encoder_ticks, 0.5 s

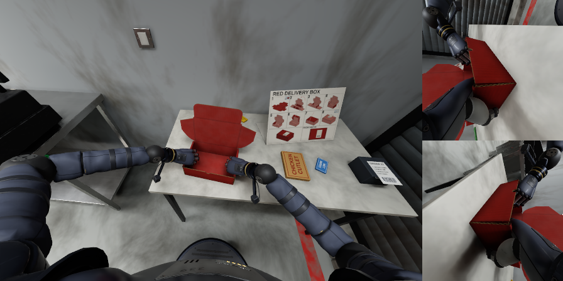R joints 13 30 -40 110 29 -51 -49, 497 -92 21, 58 -13 -80, 16 99 -4, 9, tips 13 35 123, 21 59 123, 4 60 124, -12 59 121, -28 60 109. L joints 62 51 -98 99 70 -16 -60, 536 141 22, 62 -4 -79, 12 99 5, 10, tips 13 -37 124, 21 -61 123, 4 -62 124, -12 -62 121, -27 -64 109. Torso joints 737. Base. Camera 127 5 646, 66 4 -75, 6 -100 0
2199,2392,1598,3300,2380,1468,1492,9,13,35,123,21,59,123,4,60,124,-12,59,121,-28,60,109,2753,2623,937,3172,2847,1867,1368,10,13,-37,124,21,-61,123,4,-62,124,-12,-62,121,-27,-64,109,737,0,0,2048

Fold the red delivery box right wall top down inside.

2240,2409,1603,3279,2512,1432,1490,0,18,62,112,20,50,120,4,54,122,-12,56,121,-28,61,109,2820,2604,883,3122,3217,1821,1094,9,15,-42,122,21,-62,125,4,-62,126,-12,-59,121,-27,-60,110,738,0,0,2048
